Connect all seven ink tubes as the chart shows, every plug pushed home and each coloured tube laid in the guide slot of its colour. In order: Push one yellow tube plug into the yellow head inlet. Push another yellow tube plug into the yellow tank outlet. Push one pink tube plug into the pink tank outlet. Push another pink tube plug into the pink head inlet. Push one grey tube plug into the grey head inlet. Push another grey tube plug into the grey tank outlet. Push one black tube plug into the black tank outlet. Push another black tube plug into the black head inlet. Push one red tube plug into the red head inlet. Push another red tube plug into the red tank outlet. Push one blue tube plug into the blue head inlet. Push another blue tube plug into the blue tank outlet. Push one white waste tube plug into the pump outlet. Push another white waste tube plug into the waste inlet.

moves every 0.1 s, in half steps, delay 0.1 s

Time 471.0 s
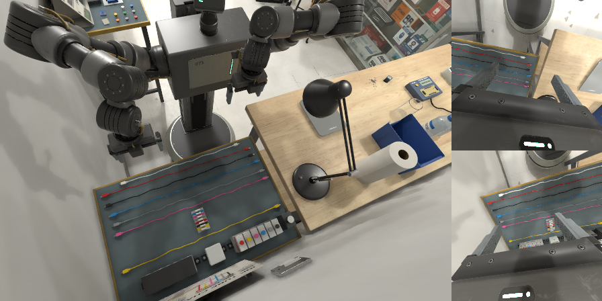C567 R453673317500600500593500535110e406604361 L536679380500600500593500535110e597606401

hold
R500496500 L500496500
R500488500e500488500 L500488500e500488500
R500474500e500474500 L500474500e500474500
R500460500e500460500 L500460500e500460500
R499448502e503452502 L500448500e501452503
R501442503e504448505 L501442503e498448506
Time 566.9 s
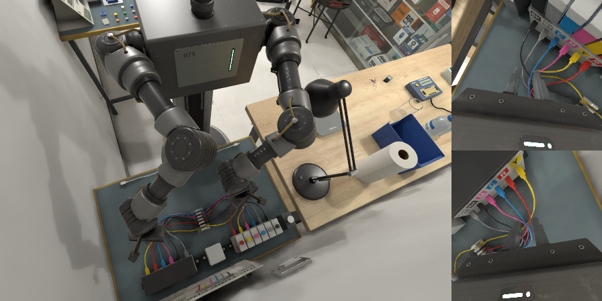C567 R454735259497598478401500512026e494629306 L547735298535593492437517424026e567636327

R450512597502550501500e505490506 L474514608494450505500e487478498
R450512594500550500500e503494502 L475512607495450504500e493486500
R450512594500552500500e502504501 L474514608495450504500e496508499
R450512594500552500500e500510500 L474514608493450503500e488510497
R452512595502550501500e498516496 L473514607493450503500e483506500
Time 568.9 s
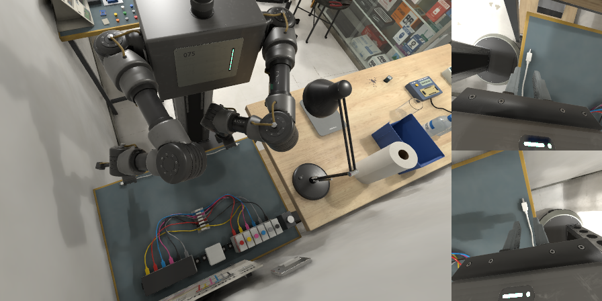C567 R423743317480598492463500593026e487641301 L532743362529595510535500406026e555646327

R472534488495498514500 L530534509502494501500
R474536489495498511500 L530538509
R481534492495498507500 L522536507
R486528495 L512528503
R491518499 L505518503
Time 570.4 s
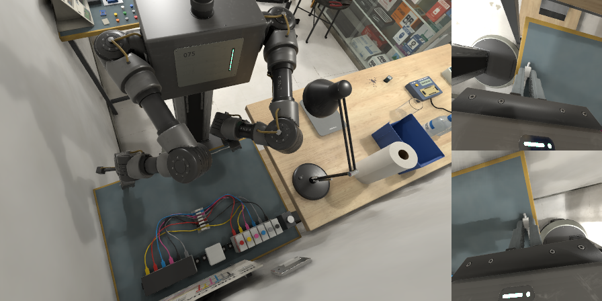C567 R417753314471595488462500593011e491655306 L539753364528595512537501407011e562655329

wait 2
R500490500 L500490500
R500480500 L500480500
R500462500 L500462500
R500450500 L502450501
R499440502e488438482 L500442500
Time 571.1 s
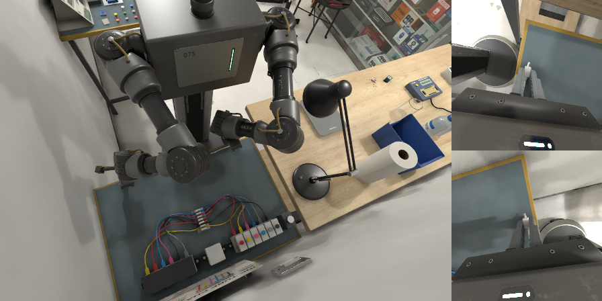C567 R417748314471595488462500593011e491649304 L539748364528595512537500407011e563650328

R499442502e485434483 L500444500e487434491
R500454500 L499454502e482436495
R500470500 L500468500e481448496
R500484500 L499484502
hold
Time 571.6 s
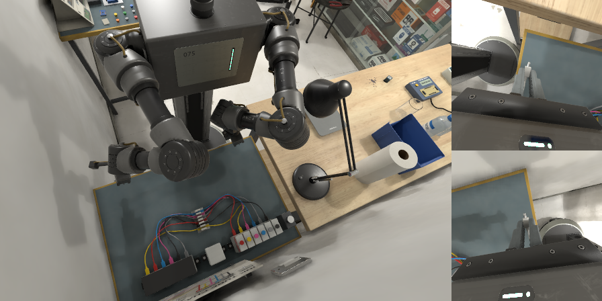C567 R417737314471595488462500593011e488638301 L539737364529595512537500407011e560637327

L502498501
hold
hold
hold
hold
R506500487500496500500 L506500487500502500500
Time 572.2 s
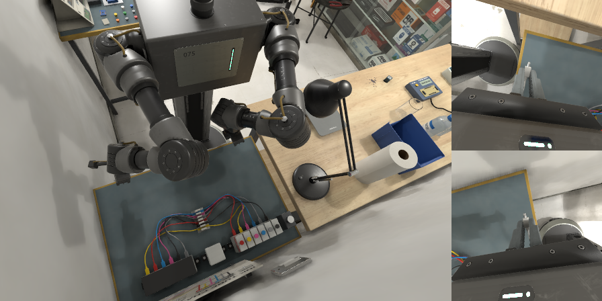C567 R417737314471595488462500593011e488638301 L539737364528595512537500407011e560637327

R518500471501494498500 L513500470502506501500
R530500445499488497500 L523500445503514499500
R542498425498484496500 L532500425504520501500
R551498409496480495500 L538498410504524501500
R554498404497478493500e515468513 L541498405506524502500
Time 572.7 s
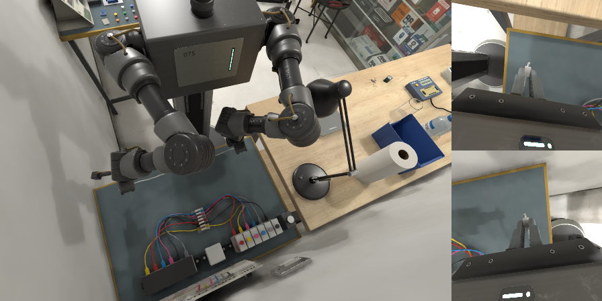C567 R423737303474596485454501589011e492635304 L544737353529595512528503404011e566635327

R555500402497476493500e509468508 L540498403506526502500
R554498404497476493500 L540498403506526502500
R555498402498478492500 L540498403504526501500e517476504
R555498402500478493500 L541498405504526501500
R553498401499478494500 L541498402504526501500
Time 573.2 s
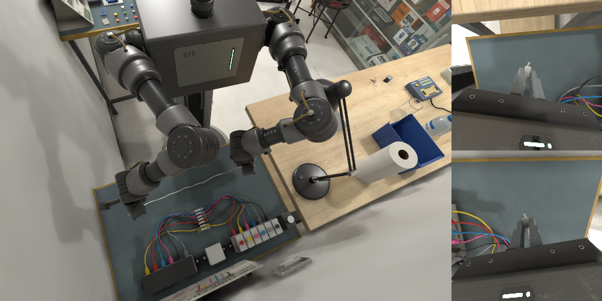C567 R438736277484597480437506577011e494629306 L555736327531595510505509401011e576628329

R552498402499478494500 L541498402504526501500
R555500402498476492500 L542498400506526499500
R556500405498476492500 L541498405506526499500e494514498
R559500417497472493500 L539498415508530498500e488516497
R563500436493468493500 L537500428509534497500e491520496
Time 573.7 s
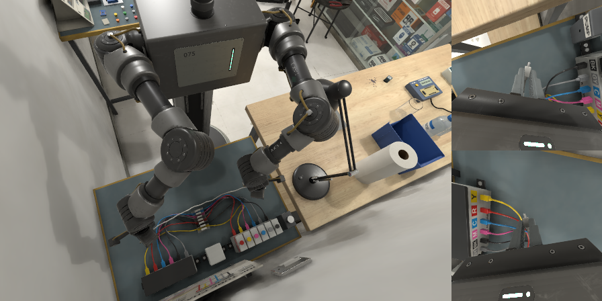C567 R451736254493597477423510563011e490629303 L564736304533594509483515403011e575630328

R574498466488458489500 L535500449512542496500e488518497
R583500492485452487500 L534502468516548494500
R589500508483448486500 L534500479518552491500
R589502515482446483500 L533500484518554488500e485514497
R590504518488446479500 L529502486516554487500
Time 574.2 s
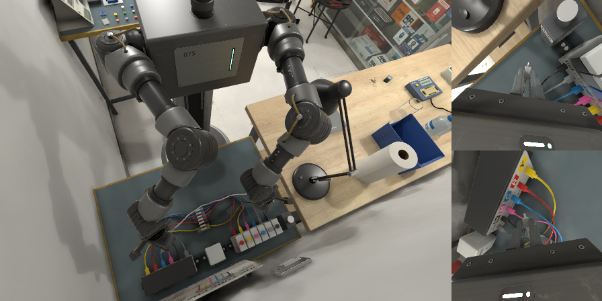C567 R471737251514593467407524527011e494631306 L573736295541591507449530419011e571633328

R594504518491446477500e493504495 L526506486516552487500e492514497
R599506522495446475500e485510487 L523506484513550487500e493510500
R601506523498444474500e478516483 L520506485512550486500e495510497
R598508526501446477500 L519508486510548485500
R592510524505450479500 L521510488507544486500e510524500
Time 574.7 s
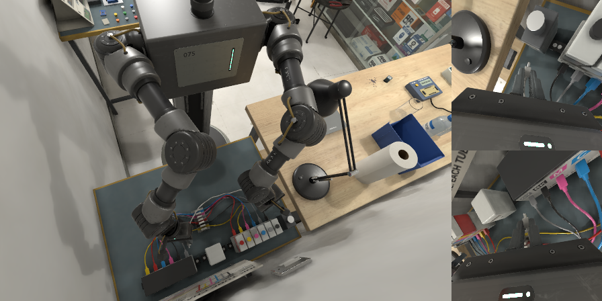C567 R495738256545587477411542483011e492634304 L579738292552585497425544451011e568636327

R577516519505462482500 L520516489505534489500e524534504
R560520512503474488500 L523520491503524492500
R543524505502486494500 L521526495
R525526503 L518526498
R513520499 L514520497e514524505
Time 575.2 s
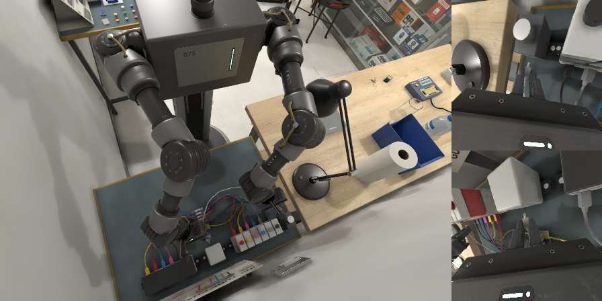C567 R508743258555583490420550467011e489641302 L583743290556582490420550466011e572642328

R508512496 L511512495e512520503
R506506492 L507506493500500500500e508514503
R506502487 L507502490e502508501
R506500485 L505498486
R507500483 L506500485
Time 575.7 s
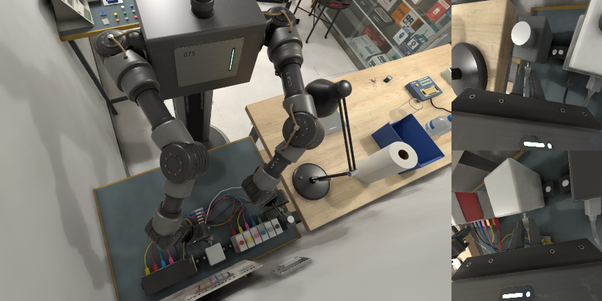C567 R510745256555583489420550467011e488643302 L585745288556582490420550467011e573646328

R508498481 L506498480
R510500475 L511498476
R512502472 L514498473e503514502
R512502472 L515498471
R511502474 L514498473
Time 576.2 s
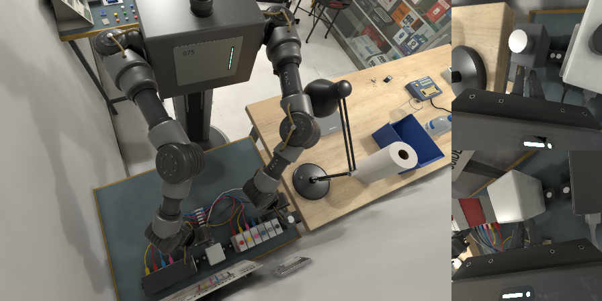C567 R511744254555583491420550467011e486644300 L586745286555583492420550467011e573649329

hold
R507502483497502498500 L510498482
R505502489 L508498488
R503502495 L503498495
R500502500 L503498499
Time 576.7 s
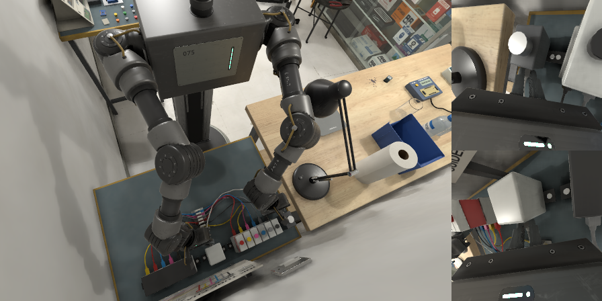C567 R511744254556583491420550467011e486644301 L586745286555583491420550467011e574648329

R500502500 L502498501
R500502500
L503498499
hold
hold
R500502500500500500510 L503498499500500500510
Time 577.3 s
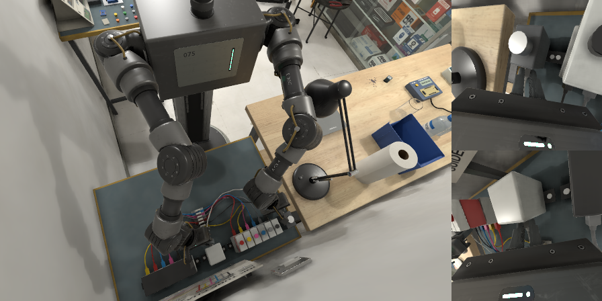C567 R511744254556582490420550467011e487644301 L586745286556583490420550467011e574648329

R500502500500500500508 L503498499500500500508
hold
hold
hold
hold
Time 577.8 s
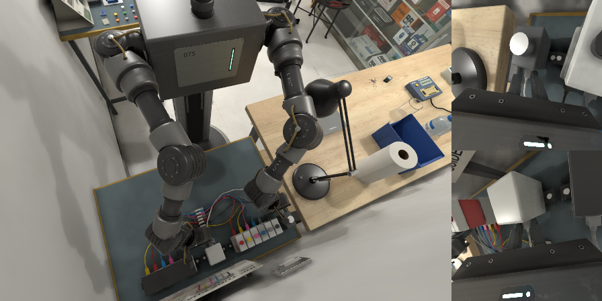C567 R511745254556582490420550467019e487644301 L586744285556583490420550467019e574648329

R497496501 L496496502
R494490501 L493490503
R482480505499500502500 L484480506
R466470511497500505500 L470470511498502503500
R444460518493500510500 L452462520493504510500
R427458525490500515500 L441458530489504516500
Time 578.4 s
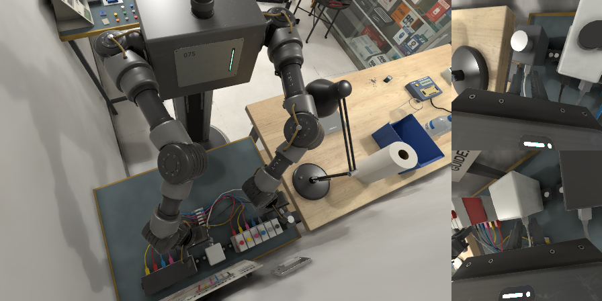C567 R506741255554583488419548466019e489639302 L582740287554583488419548467019e576642329

R412458532486498520516 L432460539486506520516e529444503
R403460535484498523500 L427460542485508521500
R399460535483498525500 L423462545486508524500e514436505
R396462535483498525500e513464513 L420462547485508526500e511440505
R396462535483498525500e503464507 L421462548485506526500e513452506
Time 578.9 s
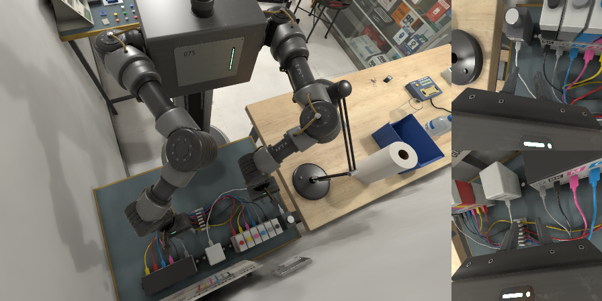C567 R487732262541589479413531461035e494631306 L567732295540588476411532467035e581632330

R397460536484498523500e489454498 L422460546485506526500e513468506
R400462536484496523500e483454493 L425464543487506525500
R404464534484496523500e480460491 L428464541489506524500
R419472529486496520500e478472490 L437472535489506519500
R439478521490498515500e486486493 L453478526491504516500
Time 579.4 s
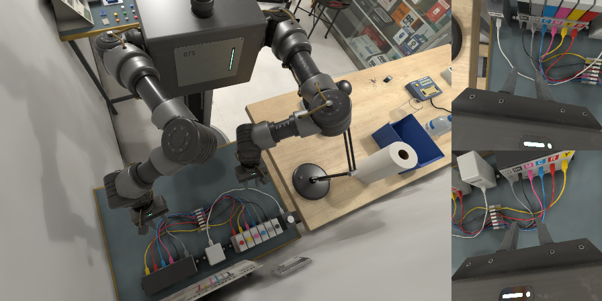C567 R461722271523591466410506456035e491620305 L547721307518591463405507470035e582622331

R462486513494500508500e487492494 L471486517495502511500
hold
hold
hold
R500500500
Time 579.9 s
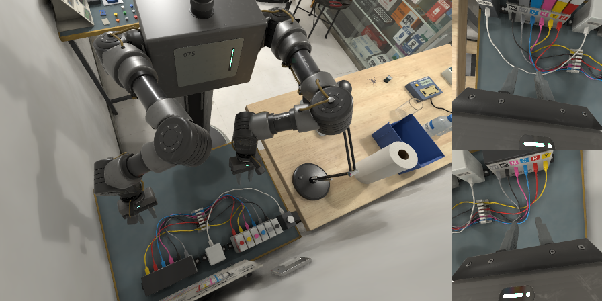C567 R454719273519591462410500456035e489619304 L542719310512591459404500471035e582621331

hold
hold
hold
L500500500
hold
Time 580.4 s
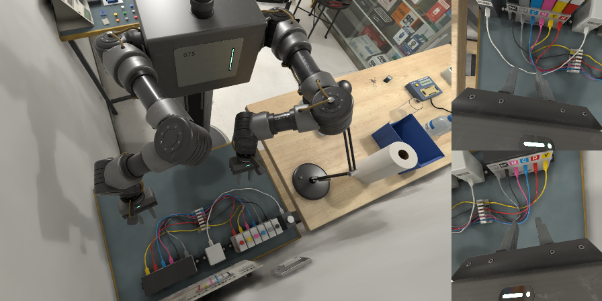C567 R454719273519591462410500456035e489619304 L542719310512591460404500471035e582621331

hold
hold
hold
hold
hold
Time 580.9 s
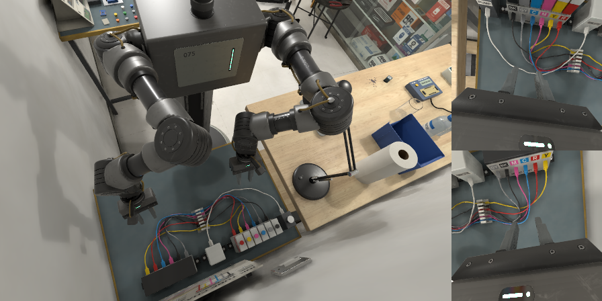C567 R454719273519591462410500456035e489619304 L542719310512591460404500471035e582621331

done
